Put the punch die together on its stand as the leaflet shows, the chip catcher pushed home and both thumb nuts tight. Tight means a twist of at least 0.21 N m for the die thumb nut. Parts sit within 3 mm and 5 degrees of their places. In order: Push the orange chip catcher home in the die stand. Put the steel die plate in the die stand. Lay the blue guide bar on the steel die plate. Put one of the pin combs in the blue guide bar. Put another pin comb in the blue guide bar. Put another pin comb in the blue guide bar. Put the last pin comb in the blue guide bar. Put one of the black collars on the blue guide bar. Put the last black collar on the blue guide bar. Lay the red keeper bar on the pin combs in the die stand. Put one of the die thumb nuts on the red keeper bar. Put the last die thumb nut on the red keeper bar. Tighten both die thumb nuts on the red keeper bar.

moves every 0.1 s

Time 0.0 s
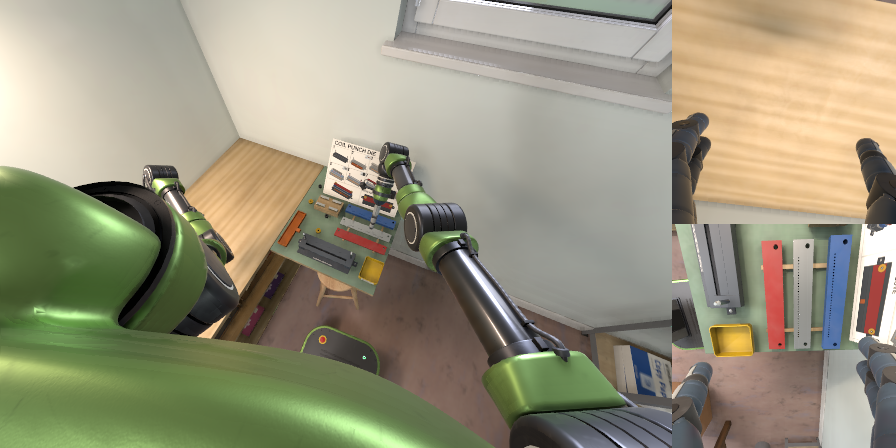C560 R541692372500600500536500593126t500425646i512574647m488574647e552610306 L354698355500600500464500407126t500575645i512426647m488426647e416643305 E521559

R501498496t500501500i500499500m500499500 L501499498t500499500i500501500m500501500
R510502503506496503500t500509500i500491500m500491500 L505499498500510500500t500491500i500509500m500509500
R524508511514489509500t500512500i500488500m500488500 L513499498500526500500t500488500i500512500m500512500
R541514518524481513500t500511500i500489500m500489500 L520499498500541500500t500489500i500511500m500511500
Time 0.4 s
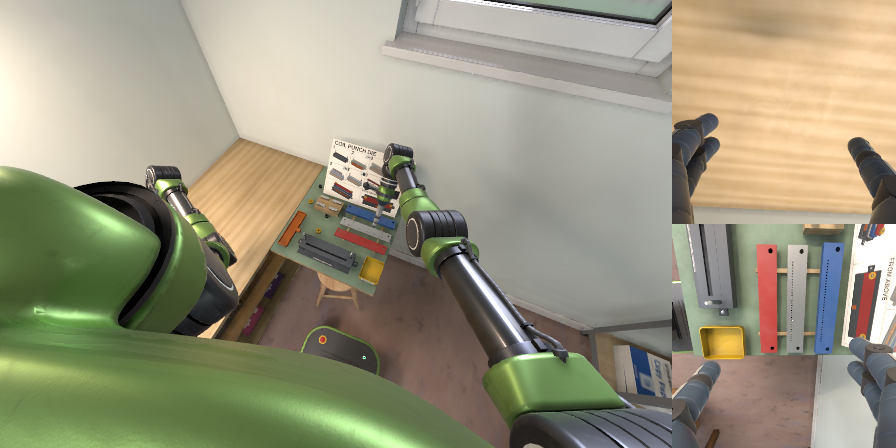C560 R545693375495600508530494595112t500435646i512564647m488564647e554614304 L356698355500600500451500413113t500566646i512436647m488436647e418644303 E521559

R556516522530474514500t500510499i500490499m500490499 L524498497500549500500t500489500i500511500m500511500
R568515518534468512500t500511500i500489500m500489500 L526498497500552500500t500489500i500511500m500511500
R574512512535463509500t500511500i500489500m500489500 L525498496501553501500t500489500i500511500m500511500
R576510500534460504500t500512500i500488500m500488500 L524499497501553501500t500489500i500511500m500511500
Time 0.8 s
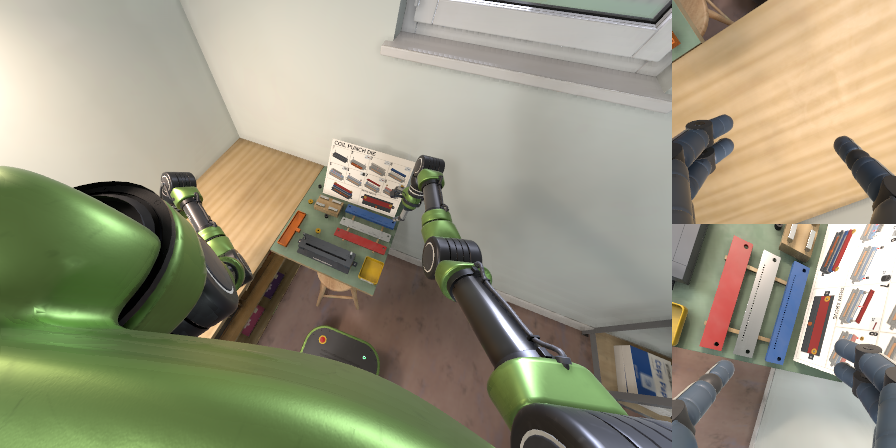C560 R564698382473589536500462593087t500447646i512551647m488551647e565627294 L363698355501600500412500453088t500553646i512448647m488448647e427653295 E521559

R576507488533459499500t500511500i500489500m500489500 L523499497501553501500t500489500i500511500m500511500
R574505475529459494500t500511500i500489500m500489500 L524499497500553500500t500489500i500511500m500511500
R571504465526459490500t500511500i500488500m500488500 L524499497500554500500t500489500i500511500m500511500
R567503457521461487500t500504500i500497500m500497500 L524499497500553500500t500489500i500512500m500512500
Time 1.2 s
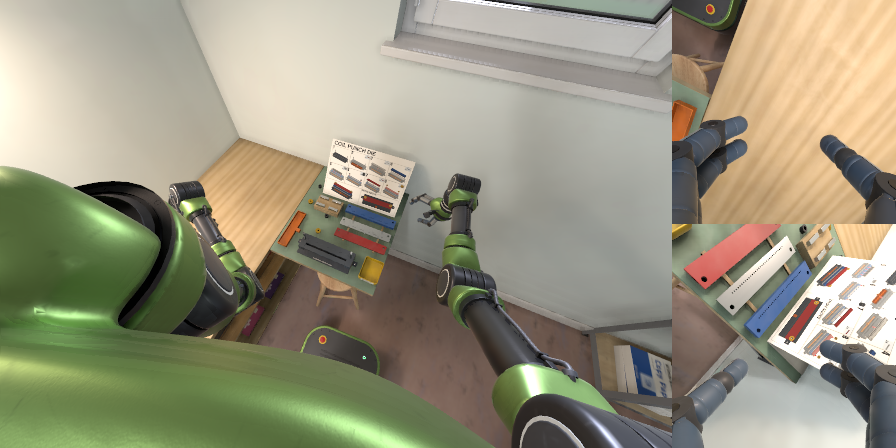C560 R587699376458577548460437567061t500460646i512538647m488538647e575639281 L371698355501600499401501510062t500540646i512461647m488461647e436658285 E521559

R563504451517463485500t500514497i500489498m500489498 L523499498501551501500t500488500i500512500m500512500
R559504447513465483500t500503500i500498500m500498500 L518498498501540501500t500488500i500512500m500512500
R556504444510467482500t500513497i500489498m500489498 L511498498501525501500t500487500i500513500m500513500
R553503442507469480500t500498501i500501501m500501501 L505499499501512500500t500487500i500513500m500513500
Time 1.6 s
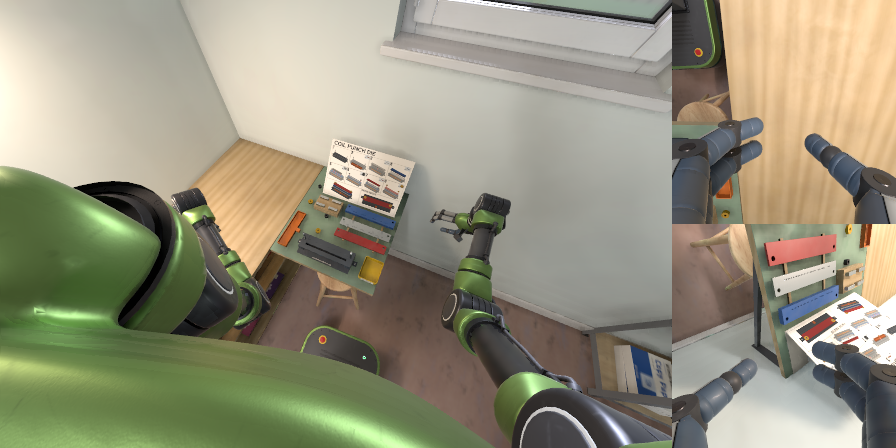C560 R606701360454578542429439535044t500470644i512531646m488531646e578648267 L376698355500600500413500549033t500525646i512475647m488475647e440660278 E521559

R550503440504470480500 Lt500497499i500502499m500502499
R547502439502472479500 Lt500489497i500508498m500508498
R546502437499473479500 Lt500496500i500505500m500505500
R545500437497475478500 Lt500490497i500508498m500508498
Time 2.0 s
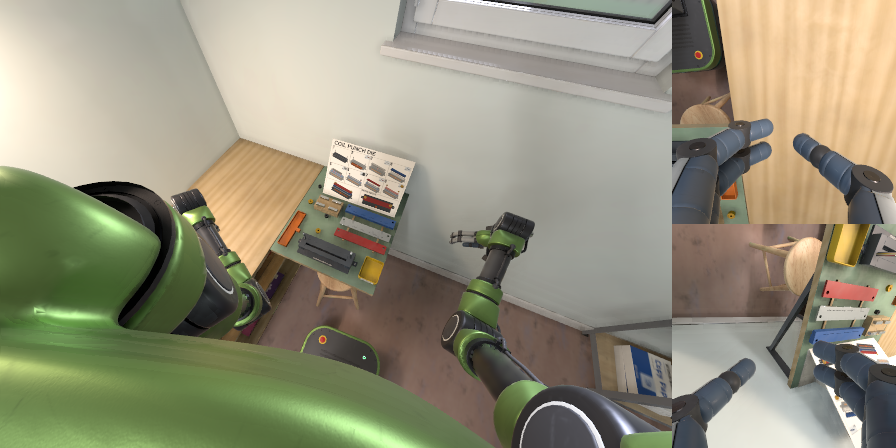C560 R622702340462587531410457509051t500466645i512534647m488534647e578654255 L376698355500600500414500551017t500517645i512483646m488483646e441660277 E521559

R544499436495476478500 Lt500483492i500514495m500514495
R542497435494477479500 Lt500497499i500502499m500502499
R541495434493479479500 Lt500495499i500505499m500505499
R539492434491480479500 Lt500511505i500493503m500493503
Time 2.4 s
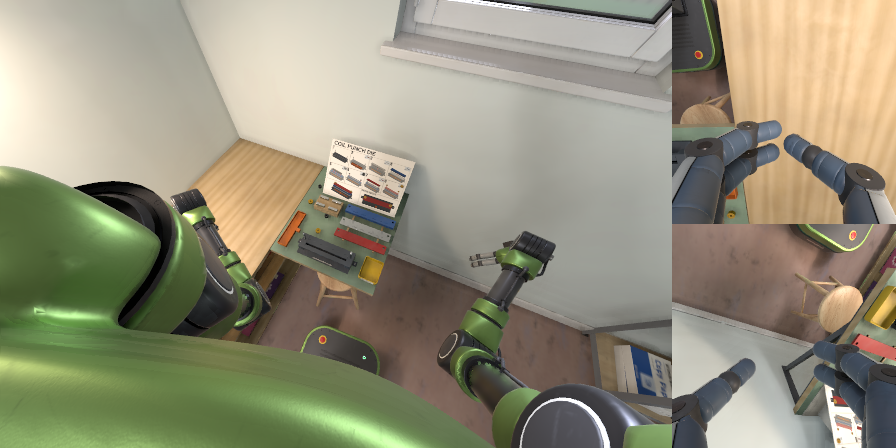C560 R635701320477596517403479487051t500465645i512534647m488534647e575658245 L376698355500600500414500551002t500508642i512490644m488490644e441660277 E521559

R537490434488481479500
R533490440488483480500 Lt500508503
R527491448489485483500 L500499499
R519493463492490488500 Li500499501m500499501
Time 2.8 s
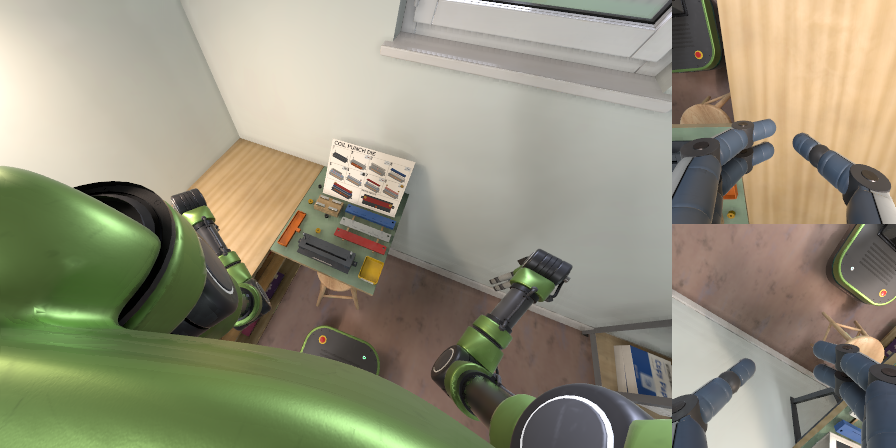C560 R646698301496600503405497470051t500465645i512534647m488534647e571660237 L376698355500600500414500551015t500517645i512484646m488484646e441661278 E521559

R511495478495494493500
hold
hold
hold
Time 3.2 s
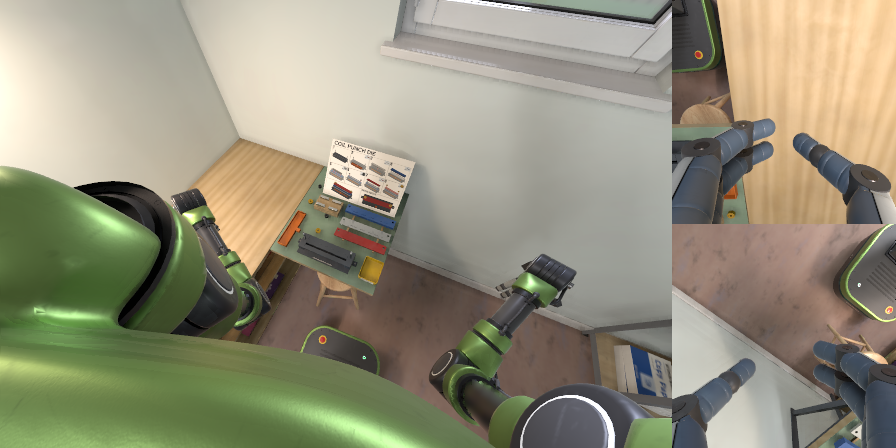C560 R648697298500600500406500467051t500465645i512534647m488534647e570661235 L376698355500600500414500551016t500517645i512484647m488484647e441660278 E521559

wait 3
L500499498
L500499497
R500500498
hold
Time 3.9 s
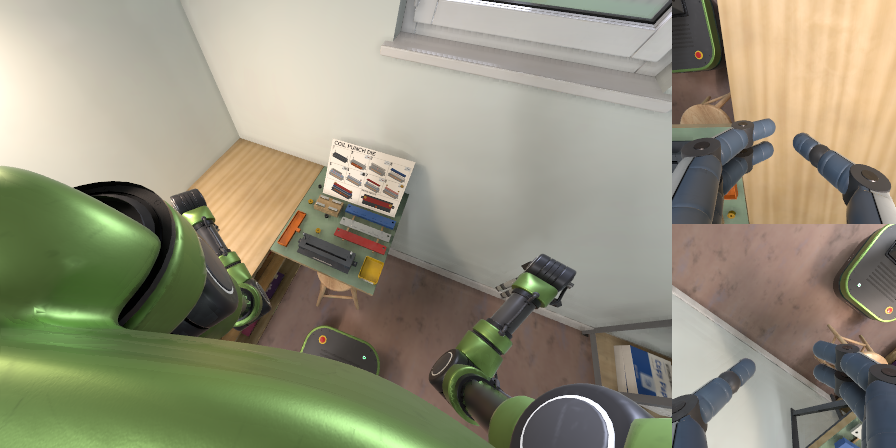C560 R648698298500600500406500467051t500465645i512534647m488534647e570661235 L376698355500600500414500551016t500517645i512484647m488484647e441661277 E521559

hold
R500499499
R500499499
hold
B500501501
B503509509
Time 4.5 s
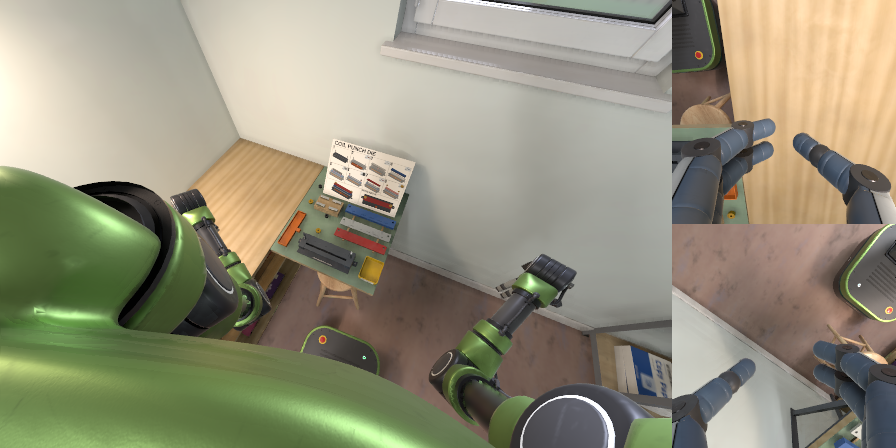C560 R648698298500600500406500467051t500465645i512534647m488534647e569661235 L376697355500600500414500551016t500517645i512484647m488484647e441661277 E521559

B508522523
B512536538
B515547549
B516554556
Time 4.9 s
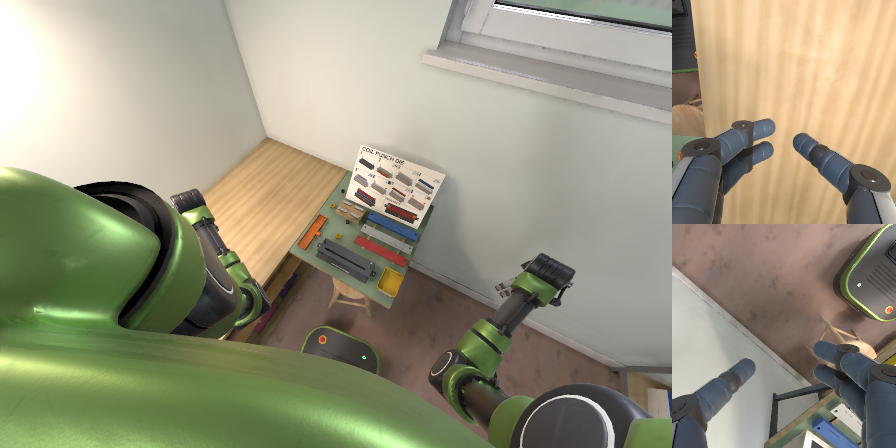C560 R646698299500600500406500467051t500465645i512534647m488534647e570661232 L374697355500600500414500551016t500517645i512484647m488484647e442660278 E521559

B517555558
B515551554
B513543545
B509531533
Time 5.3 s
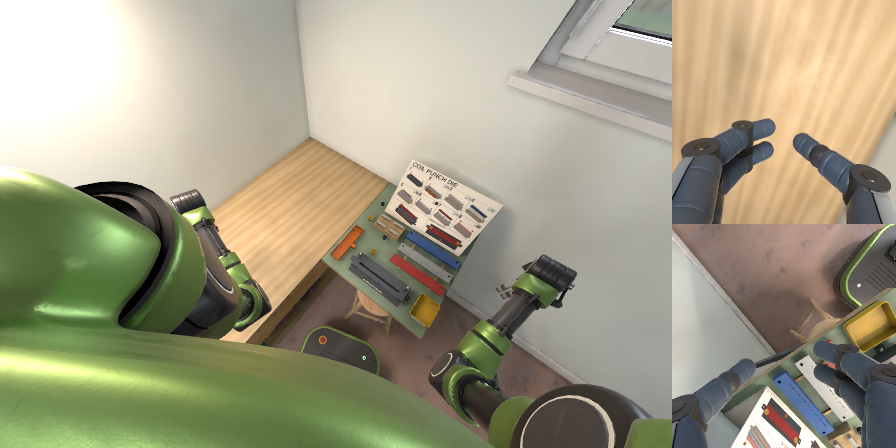C560 R649697296500600499406500467051t500465645i512534647m488534647e573661230 L377698353501600500414501551016t500517645i512484647m488484647e445660274 E521559

B505516518
hold
hold
hold
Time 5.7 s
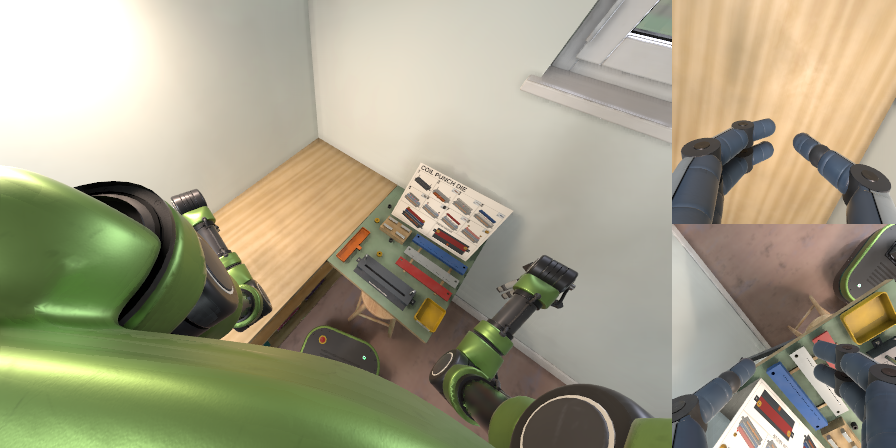C560 R648698297500600500406500467051t500465645i512534647m488534647e569661235 L377697354500600500414500551016t500517645i512484647m488484647e441661277 E521559

hold
hold
hold
hold
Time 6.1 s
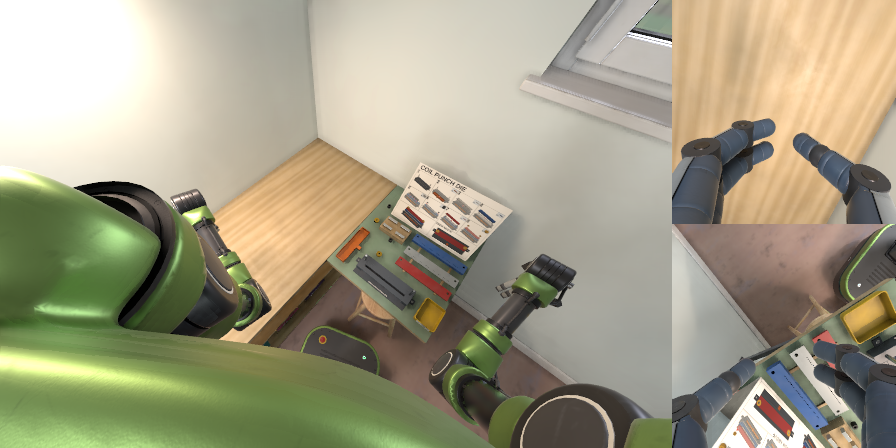C560 R648697297500600500406500467051t500465645i512534647m488534647e570661234 L376698354500600500414500551016t500517645i512484647m488484647e441661277 E521559

hold
hold
hold
hold
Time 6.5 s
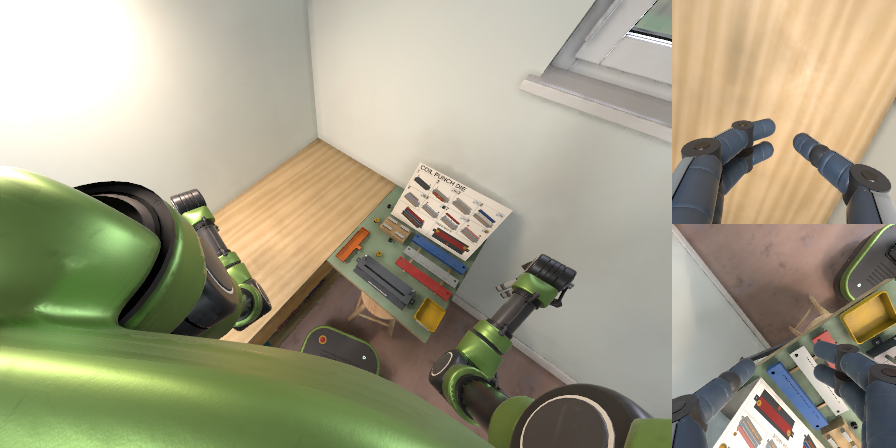C560 R648698298500600500406500467051t500465645i512534647m488534647e569661235 L376697355500600500414500551016t500517645i512484647m488484647e440661277 E521559

hold
hold
R499500499 L499501499
R500505499e500506500 L500505499e500506500
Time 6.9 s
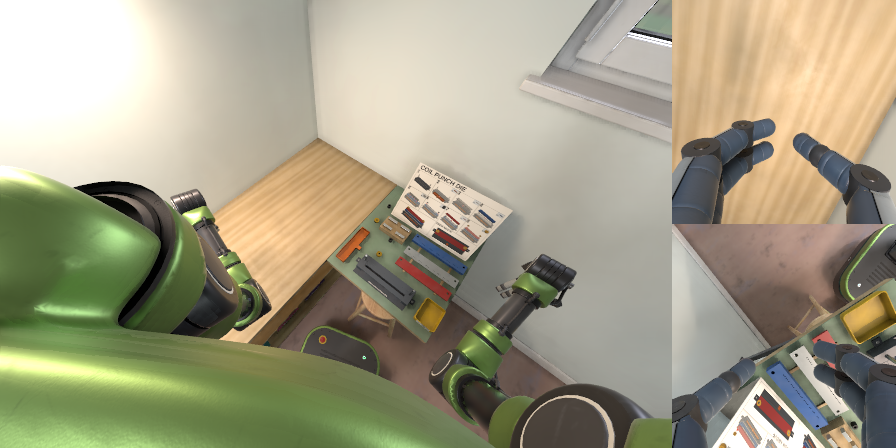C560 R648697297500600500406500467051t500465645i512534647m488534647e570661235 L376698355500600500414500551016t500517645i512484647m488484647e441661277 E521559

R500514498e500514500 L500513498e500514500
R500524498e500522500 L501523498e500522500
R500530499e500526500 L500530499e500526500
R500532499e500528500 L500532499e500528500
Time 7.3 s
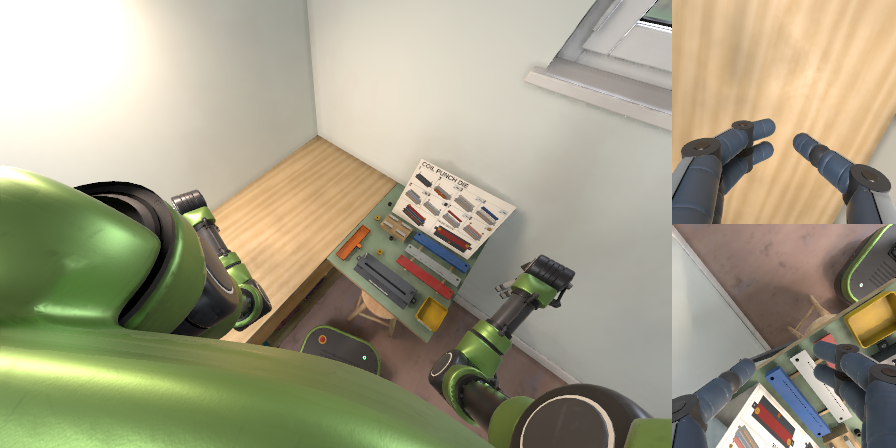C560 R648699298500600500406500467051t500465645i512534647m488534647e569660235 L376699355500600500414500551016t500517645i512484647m488484647e441660277 E521559

R500530499e500528500 L500530499e500528500
R500525499e501528501 L500525499e500528501
R500516499e501522501 L500516499e499522501
L500507499
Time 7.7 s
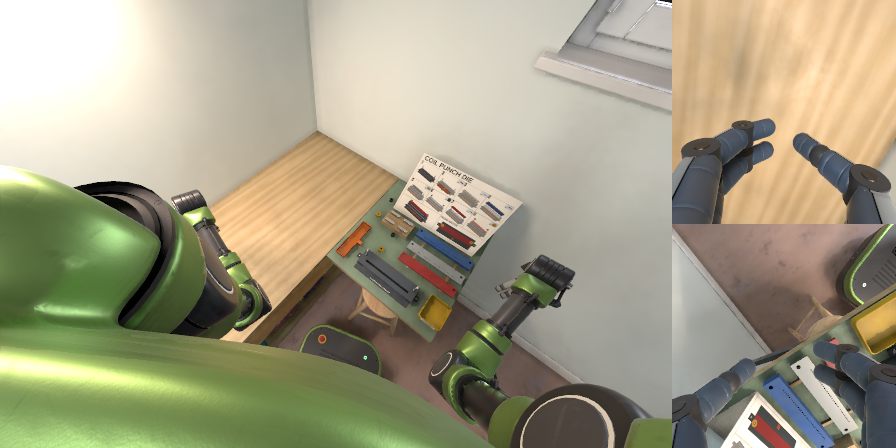C560 R648698297500600500406500467051t500465645i512534647m488534647e569660235 L376698354500600500414500551016t500517645i512484647m488484647e441660277 E521559

hold
hold
hold
E494500
E473501
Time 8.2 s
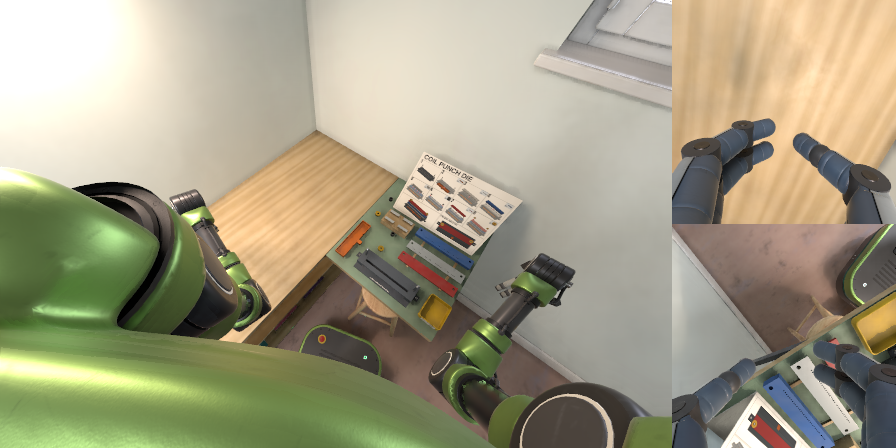C560 R647698299500600500406500466051t500465645i512534647m488534647e569661236 L375698353500600500413500550016t500517645i512484647m488484647e440661277 E520559

E442501
E411502
E395502
E400502
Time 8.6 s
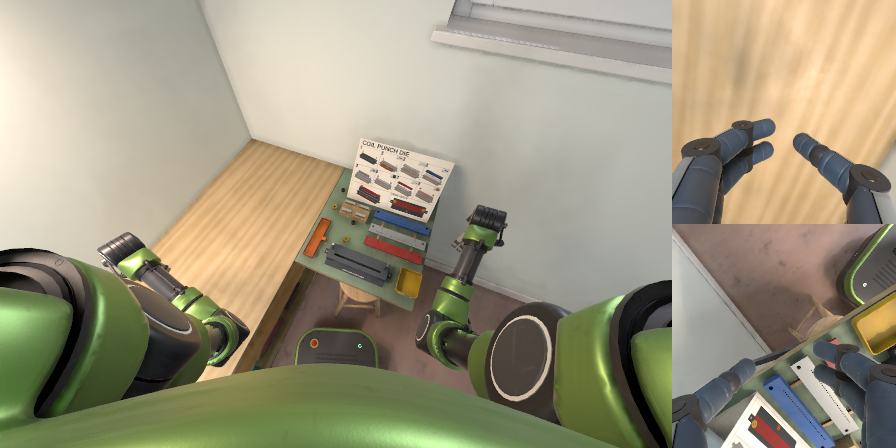C560 R614697347500600500424500435051t500465645i512534647m488534647e563661260 L340697301500600500401500517016t500517645i512484647m488484647e428660253 E500560

E425502
hold
hold
hold
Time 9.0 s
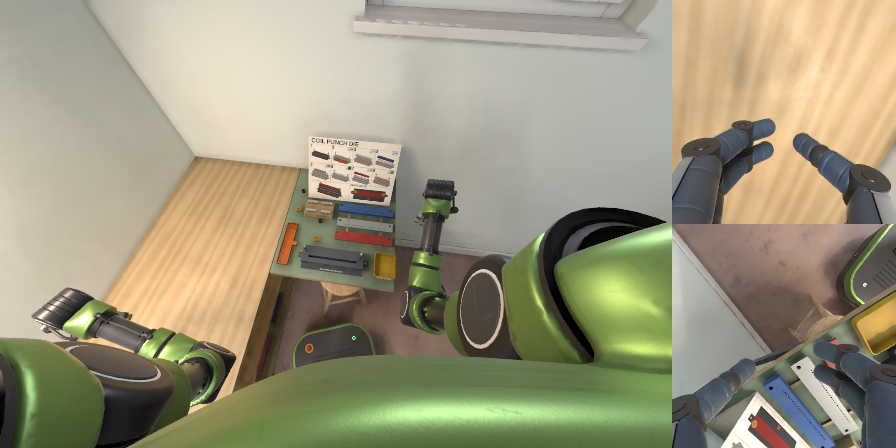C560 R589697367500600500438500421051t500465645i512534647m488534647e556660272 L329697268500600500400500497016t500517645i512484647m488484647e425660238 E488560

hold
hold
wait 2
L509502505
L519504512500501500500
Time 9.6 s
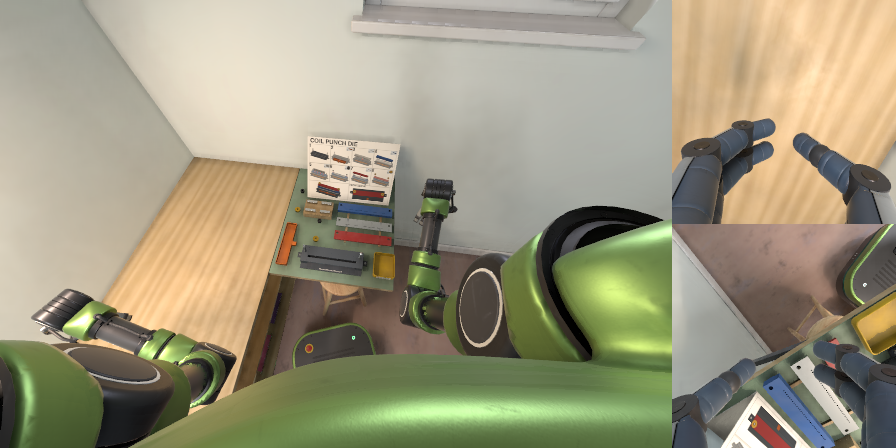C560 R588697368500600500438500421051t500465645i512534647m488534647e556660272 L330698269500600500400500496016t500517645i512484647m488484647e425660238 E488560

L534508521
L546511529500502500500
L554513534500502500500
L558514537500503500500
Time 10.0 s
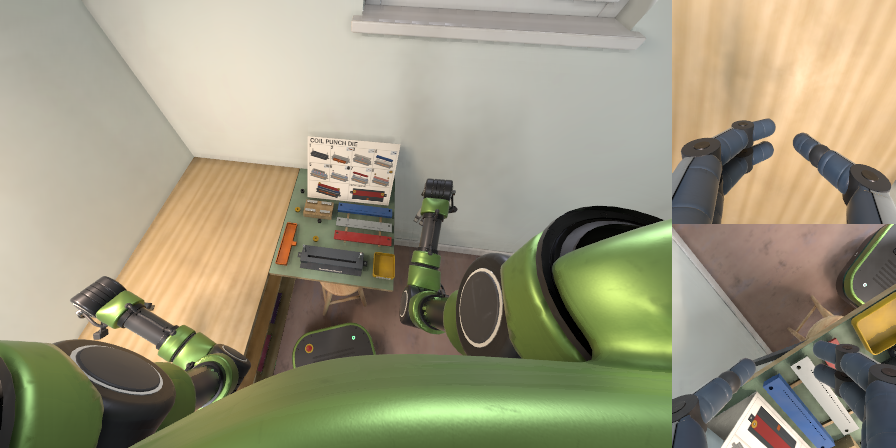C560 R588697368500600500438500421051t500465645i512534647m488534647e556660272 L344701278500600500400500498016t500517645i512484647m488484647e434662236 E488560

L559515538
L560515538500503500500
L560515538
L560515538501503499500
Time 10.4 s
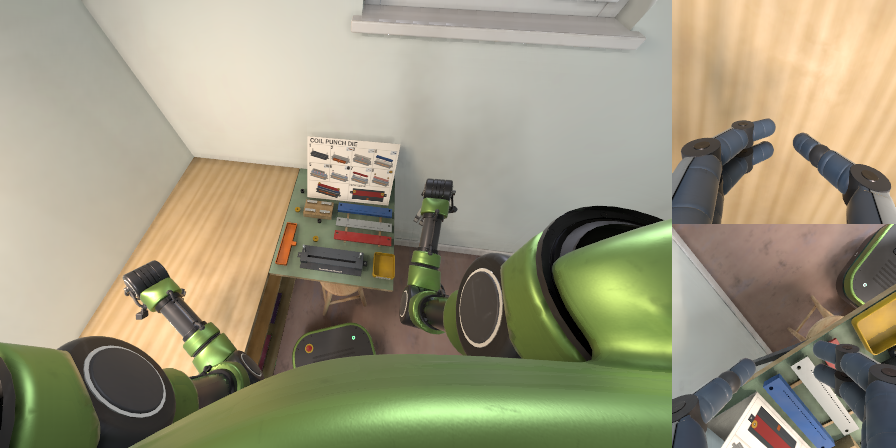C560 R588697368500600500438500421051t500465645i512534647m488534647e556660272 L362706290499600499400499501016t500517645i512484647m488484647e442662232 E488560

L559515539
L560515538501503499500
L559515539
L560515538500503499500
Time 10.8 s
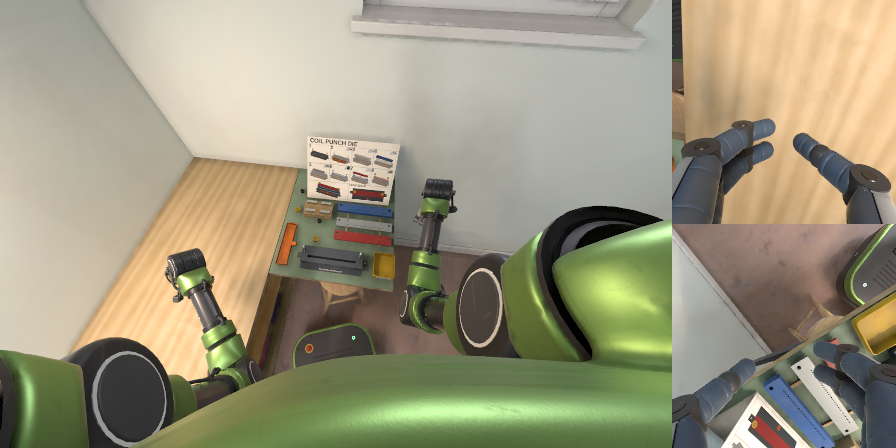C560 R588697368500600500438500421051t500465645i512534647m488534647e556660272 L381711303500600500400500504016t500517645i512484647m488484647e444662229 E488560

L559515538
L559515538500503499500
L559515539
L560515539501503500500
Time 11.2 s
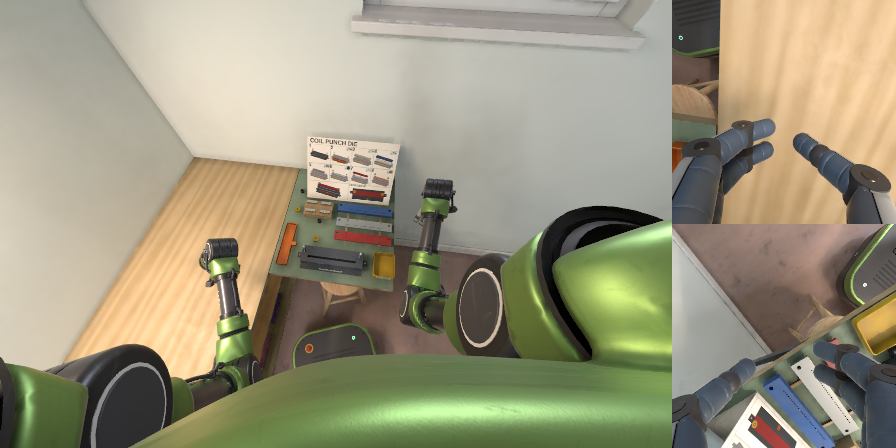C560 R588697368500600500438500421051t500465645i512534647m488534647e556660272 L400716316499600499400500507016t500517645i512484647m488484647e443662231 E488560

L560515539
L560515539501503499500
L559515539
L559515539500503499500
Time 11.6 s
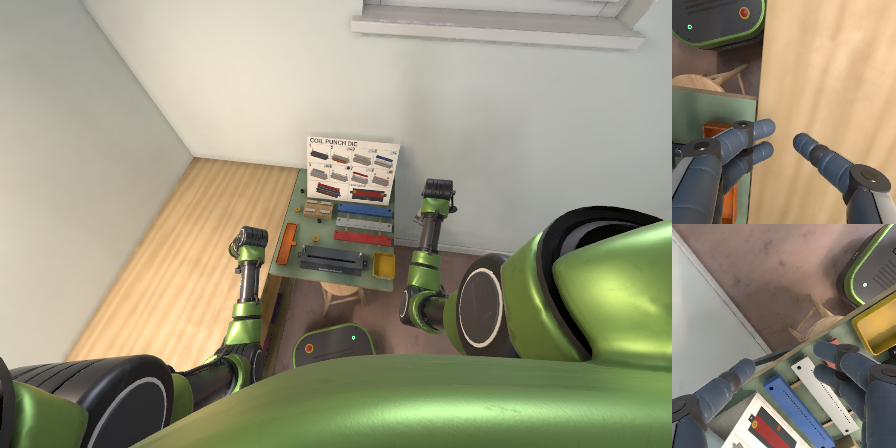C560 R588697367500600500438500421051t500465645i512534647m488534647e556660272 L419721328499600500400499510016t500517645i512484647m488484647e442662239 E488560

L559515539500503499500
L559514539
L559514538500503499500
L558514537
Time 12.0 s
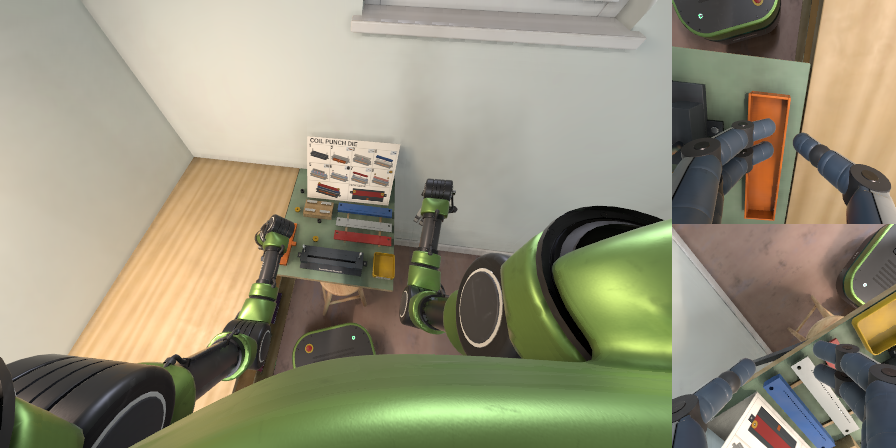C560 R588697367500600500438500421051t500465645i512534647m488534647e556660272 L438726341499600500401499513016t500517645i512484647m488484647e445660252 E488560

L548515530
L536515523501502499500
L521511513
hold
